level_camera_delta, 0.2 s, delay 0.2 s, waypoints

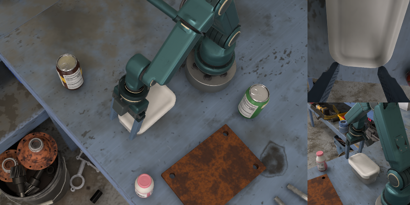R -51 850 330, -18 97 -18, 69 0 -72, 65. Camera 2037, 3 91 42, 100 -3 0

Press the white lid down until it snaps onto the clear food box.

R540480540499500501500
